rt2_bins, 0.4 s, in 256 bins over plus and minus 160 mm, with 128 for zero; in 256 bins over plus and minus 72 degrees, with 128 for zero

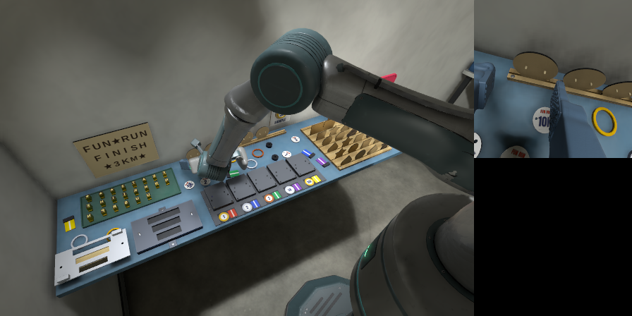R 758 98 41, 70 -32 -64, -37 -93 7, 72. Base. Camera 195 440 733, 51 -46 -73, -67 -74 0

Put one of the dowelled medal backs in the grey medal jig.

0 137 123 124 127 128 128 51 128 128 128
